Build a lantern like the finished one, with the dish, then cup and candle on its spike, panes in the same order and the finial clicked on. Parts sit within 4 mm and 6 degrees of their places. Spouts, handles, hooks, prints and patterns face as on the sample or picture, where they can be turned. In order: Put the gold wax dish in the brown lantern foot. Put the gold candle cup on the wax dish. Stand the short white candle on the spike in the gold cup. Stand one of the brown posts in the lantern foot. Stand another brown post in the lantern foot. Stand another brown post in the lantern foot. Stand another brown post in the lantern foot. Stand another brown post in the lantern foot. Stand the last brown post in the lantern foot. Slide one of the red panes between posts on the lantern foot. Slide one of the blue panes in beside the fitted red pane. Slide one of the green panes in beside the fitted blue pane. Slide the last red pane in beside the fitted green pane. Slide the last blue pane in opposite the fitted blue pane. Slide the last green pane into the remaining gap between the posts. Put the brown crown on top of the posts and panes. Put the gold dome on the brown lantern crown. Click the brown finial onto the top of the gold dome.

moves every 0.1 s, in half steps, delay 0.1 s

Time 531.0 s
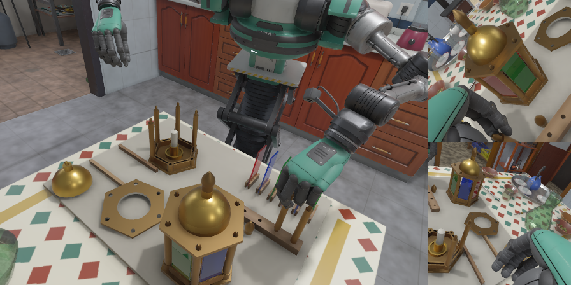C537 R444567429526596491504490401030t515524624i521569626m504569625r488570622l472572609e438520541 L547594335500600500583500556006t516466624i524444625m506446625r490460563l479461557e633549401

L471450520l500500498
L448466535r500500497l500500498e480486489
L427482549
L416490556i498508497r500499497l500499498
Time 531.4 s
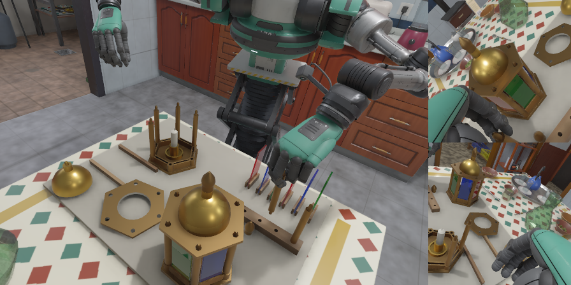C537 R444567429526596491504490401030t515524624i521569626m504569625r488570622l472572609e438520541 L540585340500600500583500556005t516465624i524444626m506448625r490460560l479460554e632546400

L411496562
L410494561
L408494562m500504498r499499499l500499498
L408496562502500501500e438498488
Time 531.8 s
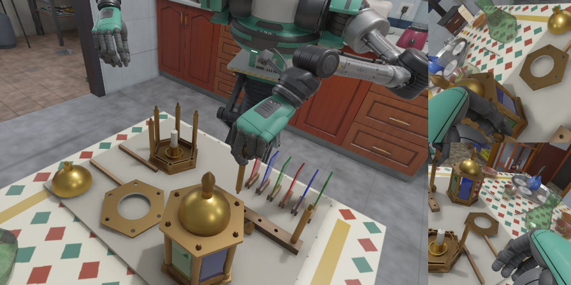C537 R444567429526596491504490401030t515524624i521569626m504569625r488570622l472572609e438520541 L521584353500600500583500556005t516465624i524444626m506448625r490459557l479459552e622546397

L411496562
L410494561r500499499
L410494561
L410496561
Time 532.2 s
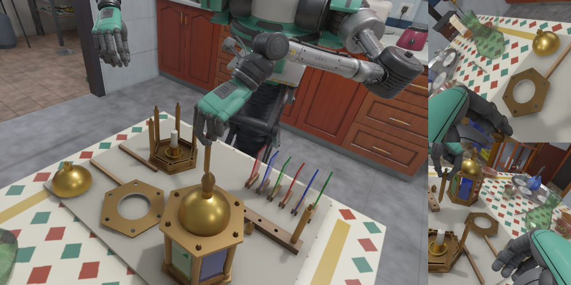C537 R444567429526596491504490401030t515524624i521569626m504569625r488570622l472572609e438520541 L503583365499600500583500556005t516465624i524444626m506448625r490458556l478459551e609546395

L412496560500500500500
L415498557e423492509
L432510545
L455526530
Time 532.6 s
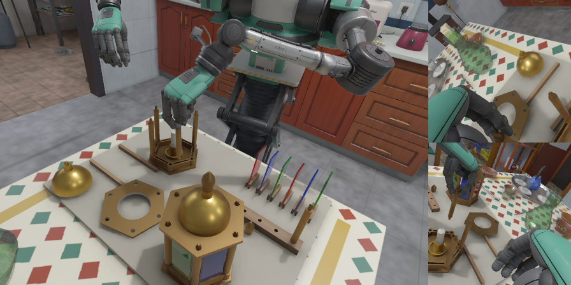C537 R444567429526596491504490401030t515524624i521569626m504569625r488570622l472572609e438520541 L483583378500600500583500556005t516465624i524444626m506448625r490458556l478459551e589546397

L479534516
L493530505
L500518500
hold
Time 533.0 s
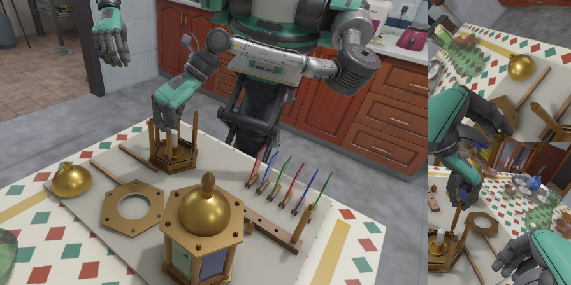C537 R444567429526596491504490401030t515524624i521569626m504569625r488570622l472572609e438520541 L480589380500600500583500556005t516465624i524444626m506448625r490458556l478459551e587549398

hold
hold
L504504501497500503500
L509508502496500505500
L509512502
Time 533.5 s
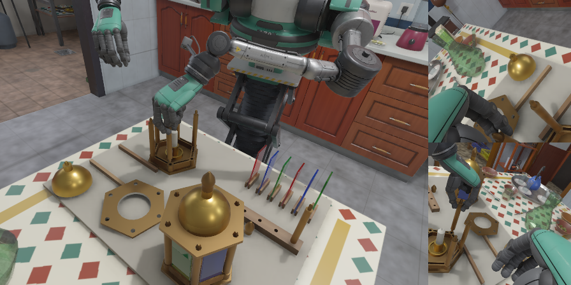C537 R444567429526596491504490401030t515524624i521569626m504569625r488570622l472572609e438520541 L481590380498600499583502556005t516465624i524444626m506448625r490458556l478459551e587549398

L503510500
L500506500
L500502500
hold
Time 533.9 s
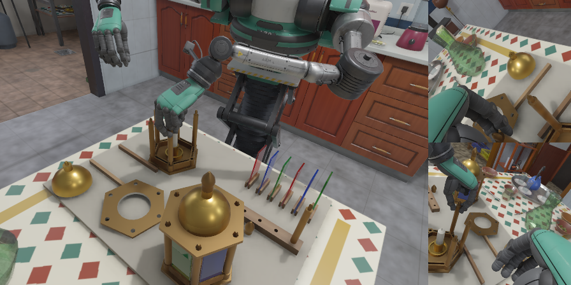C537 R444567429526596491504490401030t515524624i521569626m504569625r488570622l472572609e438520541 L481592380497600498583503556005t516465624i524444626m506448625r490458556l478459551e589550398

hold
L500506500500500503500t500488496i498509496r500499500
L500512500
L502516501
L502514501
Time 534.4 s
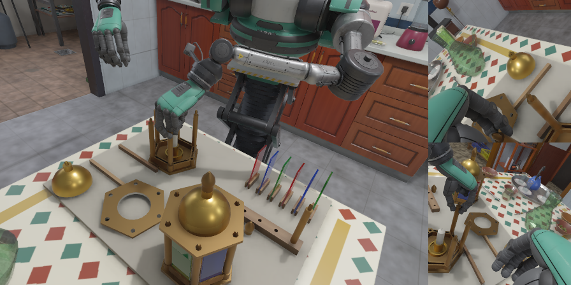C537 R444567429526596491504490401030t515524624i521569626m504569625r488570622l472572609e438520541 L481593380496600498583504556005t515465624i524445625m506447625r490457556l478459551e590552398

L500508500
hold
hold
hold
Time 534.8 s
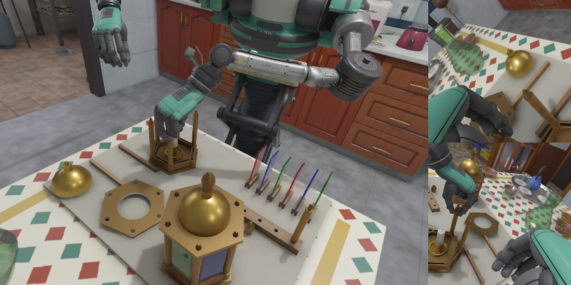C537 R444567429526596491504490401030t515524624i521569626m504569625r488570622l472572609e438520541 L482595380496600498583504556005t515465624i524445625m506447625r490457556l478459551e590552399

Lt501494498i499504498m500502499
Lt501500500i500501500m500501500
Lt500501500i500499500m500499500
Lt500501500i500498500m500498500
Lt499502500i500498500m500497500
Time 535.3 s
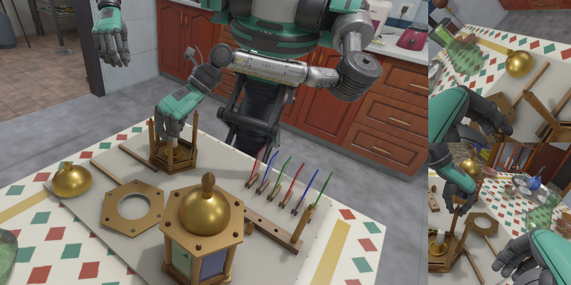C537 R444567429526596491504490401030t515524624i521569626m504569625r488570622l472572609e438520541 L482595380496600498583504556007t515467624i525444625m506447626r490457556l478459551e590552399

Lt500502500i500498500m500497500
Lt500508500i499491500m500488500r500502503l500500502
Lt500510500i499488500m500485500r500503504l500501503
Lt500507500r500502506l501502506
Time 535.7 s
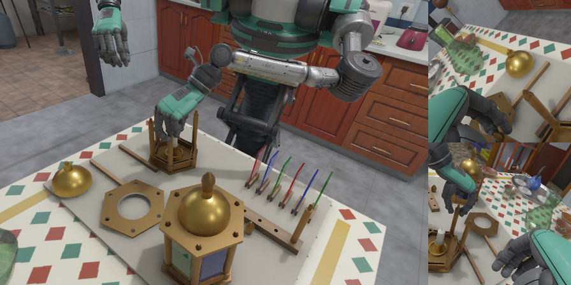C537 R444567429526596491504490401030t515524624i521569626m504569625r488570622l472572609e438520541 L481595380496600498583504556016t515471624i525439625m506441625r490458557l478459551e590552399

Ll500501504
Ll500500503
Lr500500502l500500502
L500492500r500500502
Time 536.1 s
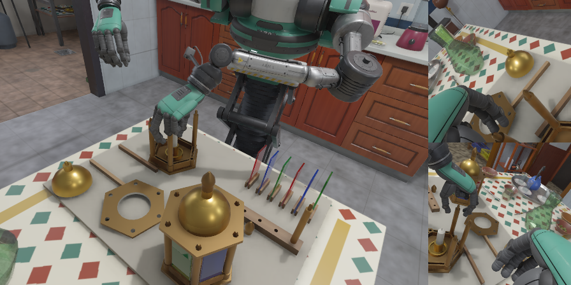C537 R444567429526596491504490401030t515524624i521569626m504569625r488570622l472572609e438520541 L481595380496600498583504556033t515478624i524430625m506429625r490460563l478460557e590552399

L502480501r500500502l500500502
L502462501r500500502
L502446501l501500501
L504436498e500468490
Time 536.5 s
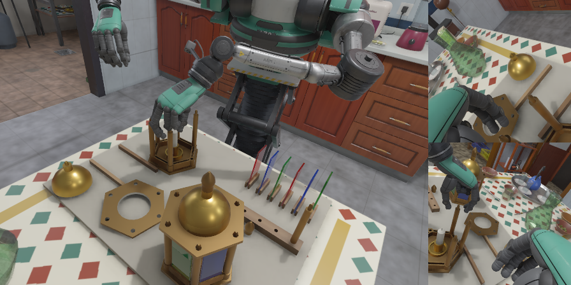C537 R444567429526596491504490401030t515524624i521569626m504569625r488570622l472572609e438520541 L482590380496600498583504556033t515478624i524430625m506429625r490460565l478460559e590551398

L508434496l501501500e503466490
L524448483e519474490
L546470468
L570492451
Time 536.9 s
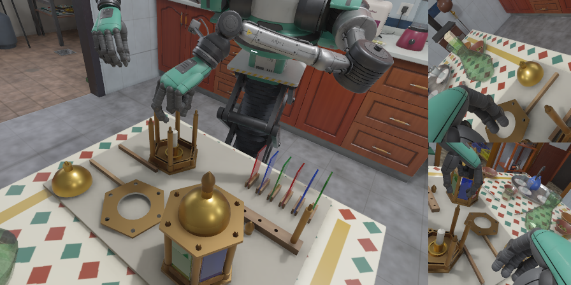C537 R444567429526596491504490401030t515524624i521569626m504569625r488570622l472572609e438520541 L485578378496600498583504556033t515478624i524430625m506429625r490460566l479461559e591545396

L585504443
L592508438501500498500
L593510436
L592510438500500497500e574496504
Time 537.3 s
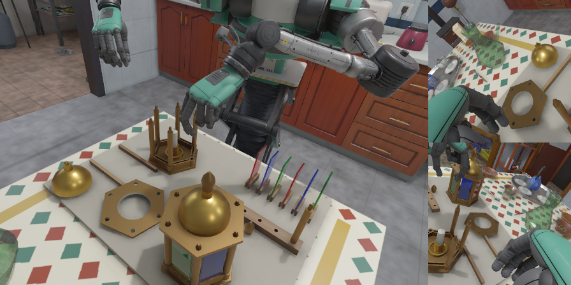C537 R444567429526596491504490401030t515524624i521569626m504569625r488570622l472572609e438520541 L504579365497600499583503556033t515478624i524430625m506429625r490460566l479461559e609546395

L592510438e572494507
L593510439e566494510
L592510438501500498500
L592508438
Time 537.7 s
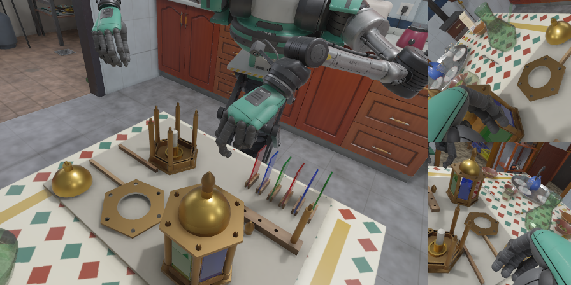C537 R444567429526596491504490401030t515524624i521569626m504569625r488570622l472572609e438520541 L523581352498600499583502556033t515478624i524430625m506429625r490460566l479461559e623545397

L592508438501500498500
L593510436
L591510435
L588510440500500497500
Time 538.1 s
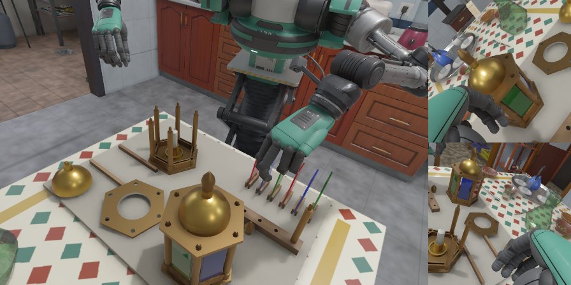C537 R444567429526596491504490401030t515524624i521569626m504569625r488570622l472572609e438520541 L540583340499600500583501556033t515478624i524430625m506429625r490460566l479461559e631545399

L581508445
L562508458e516492505
L539512475
L517510488
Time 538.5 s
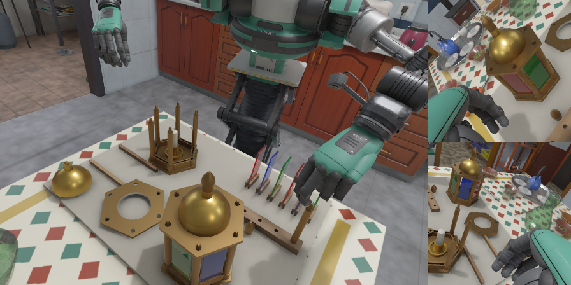C537 R444567429526596491504490401030t515524624i521569626m504569625r488570622l472572609e438520541 L555586330500600500583501556033t515478624i524430625m506429625r490460566l479461559e636544401

L505506497
hold
hold
L497510500t500495500i500505500m500505500
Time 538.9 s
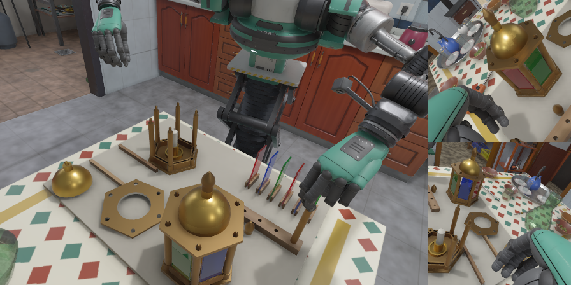C537 R444567429526596491504490401030t515524624i521569626m504569625r488570622l472572609e438520541 L556586329500600500583500556033t515478624i524430625m506429625r490460566l479461559e636545402

L494522501501500498500
L494540501i500505500m500505500
L497548500t500496500i500505500m500505500
L499546502t500496500i500505500m500505500
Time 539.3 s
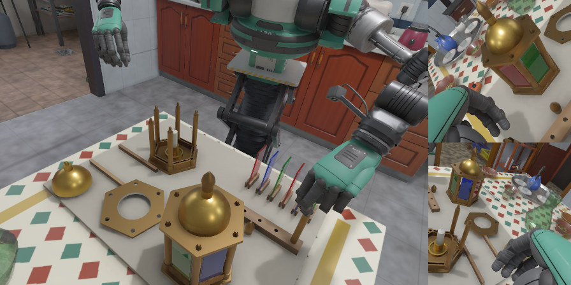C537 R444567429526596491504490401030t515524624i521569626m504569625r488570622l472572609e438520541 L555592329501600500583499556023t515473624i524435625m506435625r490460566l479461559e635546401

L500530500t500496500i500505500m500505500
L500514500t500496500i500505500m500506500
L500504500t500496500i500506500m500505500
Lt500496500i500506500m500506500
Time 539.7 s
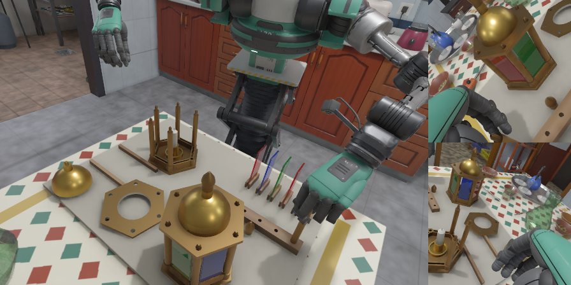C537 R444567429526596491504490401030t515524624i521569626m504569625r488570622l472572609e438520541 L555598329500600500583500556010t515467624i524442626m506442626r490460566l479461559e635549402

Lt500496500i500506500m500503500
Lt500498499i499502499m500502499
Lt500493498i499503499m500503498r500500499l500500499
Lt501488496i498504498m500505497r500500497l500500497
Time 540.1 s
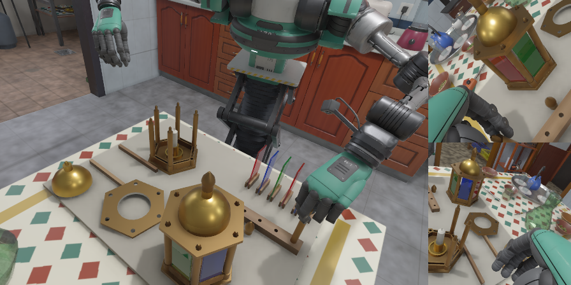C537 R444567429526596491504490401030t515524624i521569626m504569625r488570622l472572609e438520541 L555598329500600500583500556007t515467624i524445626m506444626r490460566l479461559e635549402

Lt501486496i499505498m500506497
L500492500i499507497m500507497r500500497l501500497
L500478500r500500497
L500458500i498506498r500500497l501499498
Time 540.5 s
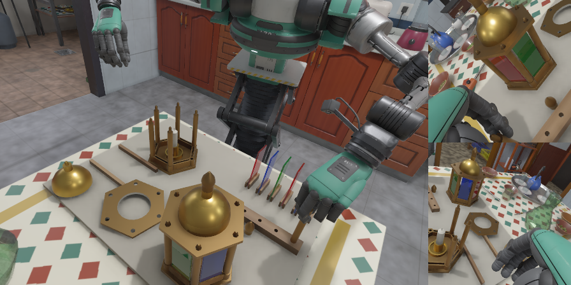C537 R444567429526596491504490401030t515524624i521569626m504569625r488570622l472572609e438520541 L555597329501600500583499556006t515465624i524446625m507444626r490460562l479461556e635549402

L497442503r500500497l500500498
L486440517
L467454535r500499497l500500498
L444472553e495492496
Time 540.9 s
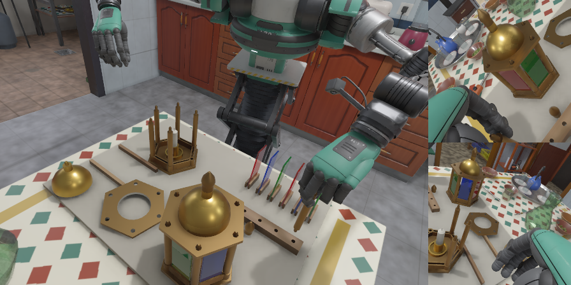C537 R444567429526596491504490401030t515524624i521569626m504569625r488570622l472572609e438520541 L552586332500600500583500556006t515465624i524446626m507444626r491460559l479461553e635545401

L426488569e489496494
L419496578r499499499l500499499e481500492
L417498580e475504490
L417496580e466506488
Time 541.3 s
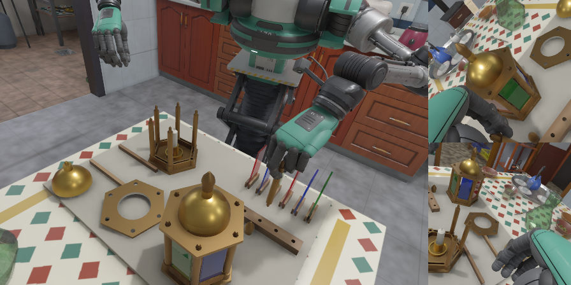C537 R444567429526596491504490401030t515524624i521569626m504569625r488570622l472572609e438520541 L539584345500600500583500556006t515465624i524446626m507444626r490459557l479460552e633545400

L417498580m499508496r500499499l500499499e459506487
L417496580502500501500
L417496580
L417496580
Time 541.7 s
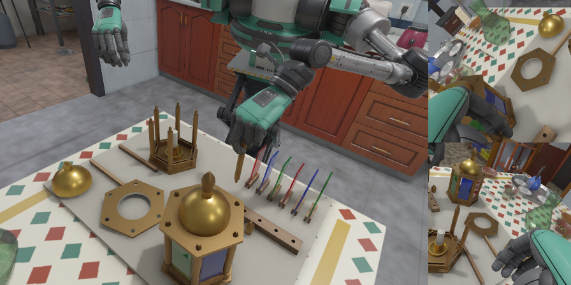C537 R444567429526596491504490401030t515524624i521569626m504569625r488570622l472572609e438520541 L519583364500600500583500556006t515465624i524446626m507444625r490458556l478459551e622546397

L417496580
L419496578
L419498578e425500494
L427506567
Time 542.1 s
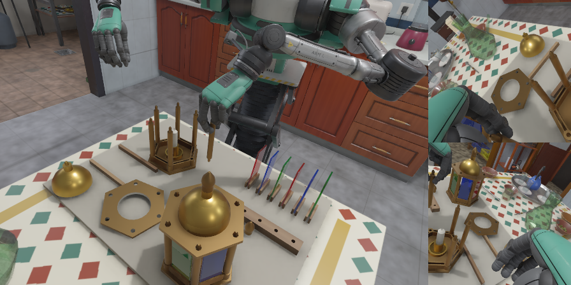C537 R444567429526596491504490401030t515524624i521569626m504569625r488570622l472572609e438520541 L505583378500600500583500556006t515465624i524446626m507444625r490458556l478459551e612548396

L444520553
L466530532
L486534514
L497524503
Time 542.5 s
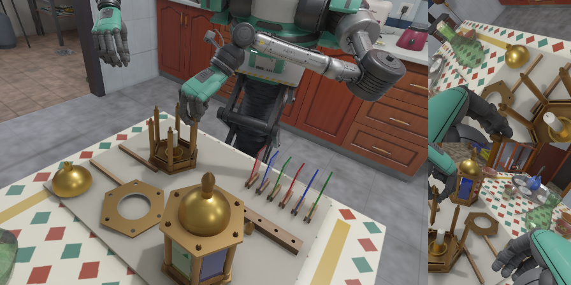C537 R444567429526596491504490401030t515524624i521569626m504569625r488570622l472572609e438520541 L494588388500600500583500556006t515465624i524446626m507444625r490458556l478459551e600550396

L502512501
hold
L500500500
hold
L503502500
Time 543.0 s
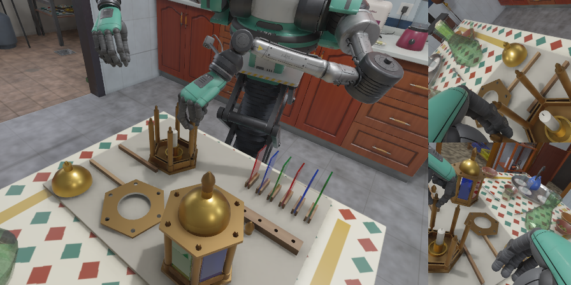C537 R444567429526596491504490401030t515524624i521569626m504569625r488570622l472572609e438520541 L494590388500600500583500556006t515465624i524446626m507444625r490458556l478459551e600551396

L506506502497500500500
L506510502
L503510503
L502508501
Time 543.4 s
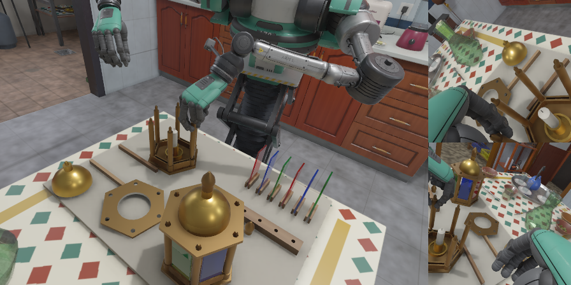C537 R444567429526596491504490401030t515524624i521569626m504569625r488570622l472572609e438520541 L495591388499600499583501556006t515465624i524446626m507444625r490458556l478459551e601552397

hold
hold
hold
L500506500
L499512502
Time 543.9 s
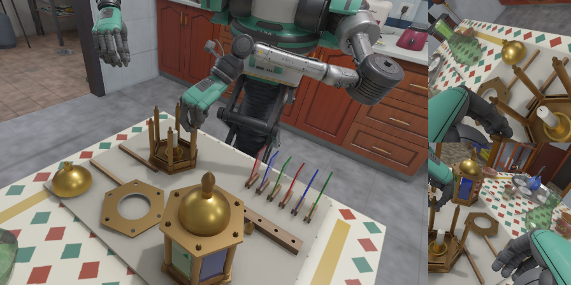C537 R444567429526596491504490401030t515524624i521569626m504569625r488570622l472572609e438520541 L495592388499600499583501556006t515465624i524446626m507444625r490458556l478459551e602552397

L500516503
L500514503
hold
L500502500
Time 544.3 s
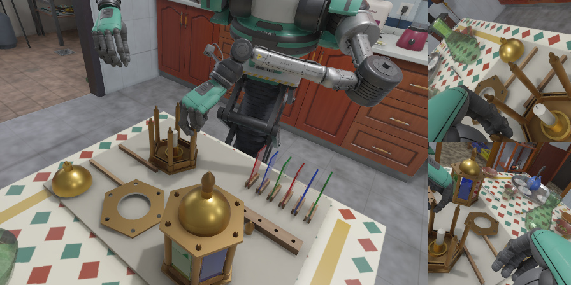C537 R444567429526596491504490401030t515524624i521569626m504569625r488570622l472572609e438520541 L495595389500600499583501556006t515465624i524446626m507444625r490458556l478459551e602554397

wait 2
Lt500493498i500502499m499504498
Lt500501500i500500501m500501500
Li500499500m500499500
Lt500502500i499498500m500498500
Lt500502500i500497499m500497500
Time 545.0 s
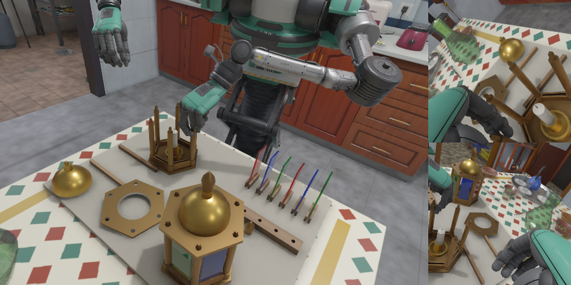C537 R444567429526596491504490401030t515524624i521569626m504569625r488570622l472572609e438520541 L495595389499600499583501556009t515467624i524445626m506443626r490458556l478459551e602554397

Lt500502500i500497500m500497500
Lt500502500
Lt500500499i500496500m500497500r500500503l500500503
L500492500t500499500m500498500r500501504l500501503
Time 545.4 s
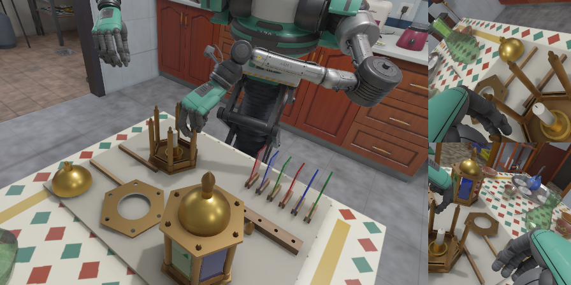C537 R444567429526596491504490401030t515524624i521569626m504569625r488570622l472572609e438520541 L495595389500600499583501556014t515470624i524442626m506440626r490458556l478459551e602554397

L500480500r500502507l501502506
L500460500l500501503
L502444501t500499500r500501504l500500503e496470492
L504436501500502500500r500500502l500500502
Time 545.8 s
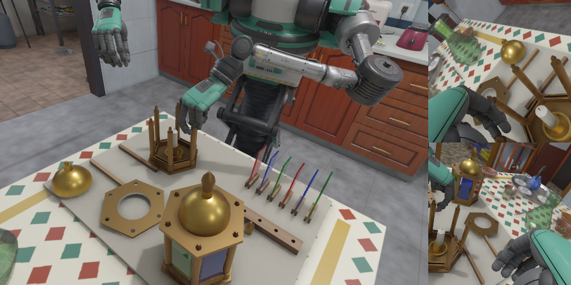C537 R444567429526596491504490401030t515524624i521569626m504569625r488570622l472572609e438520541 L495590388499600499583501556015t515469624i524439626m506438626r490460563l478460556e601551396

L510434498500508500500r500500502
L522452495500516500500
L537476489500528500500l501500501
L547498487500536500500
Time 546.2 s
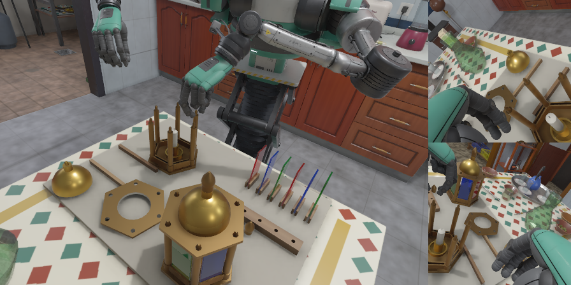C537 R444567429526596491504490401030t515524624i521569626m504569625r488570622l472572609e438520541 L498579388499600499587501549015t515468624i524439626m506438626r490460565l478460558e606546395

L551510485500538500500
L550514486501538498500l500500501
L548514485501540498500
L548514485500540500500
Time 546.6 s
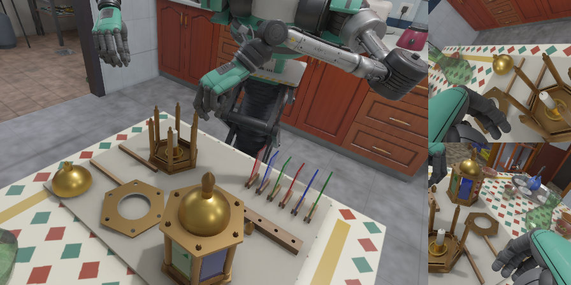C537 R444567429526596491504490401030t515524624i521569626m504569625r488570622l472572609e438520541 L507580385500600499596501528015t515468624i524439626m506438626r490460566l479460559e614547396

L551514485500540500500
L551512485500540500500
L550512486500538500500e531498507
L550514486500538500500
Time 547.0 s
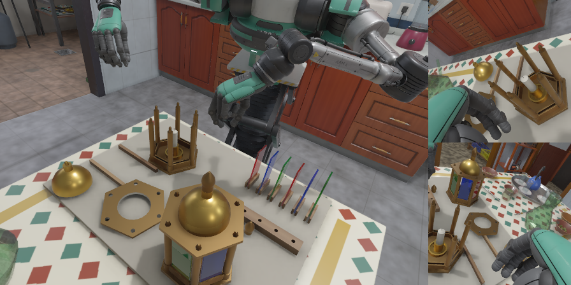C537 R444567429526596491504490401030t515524624i521569626m504569625r488570622l472572609e438520541 L518583382499600499600501496015t515468624i524439626m506438626r490460566l479461560e624548398

L548514485500540500500
L549514483500540500500
L550512486500540500500
L550512486498540499500
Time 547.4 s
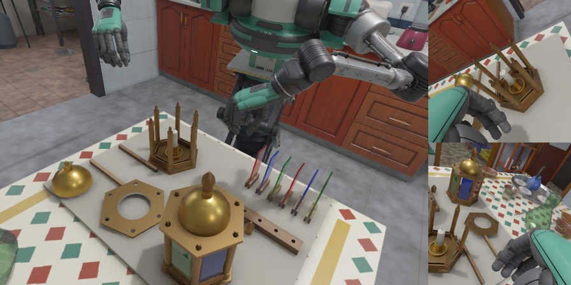C537 R444567429526596491504490401030t515524624i521569626m504569625r488570622l472572609e438520541 L527586379499600500596501472015t515468624i524439626m506438626r490460566l479461560e628549399

L548514485498540499500
L541516487501534498500
L530516491501524498500
L517514495500514500500
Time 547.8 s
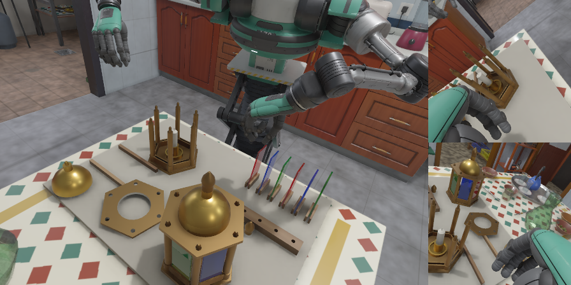C537 R444567429526596491504490401030t515524624i521569626m504569625r488570622l472572609e438520541 L537589376499600500585501448015t515468624i524439626m506438626r490460566l479461560e629550400

L507508498498508499500
hold
hold
hold
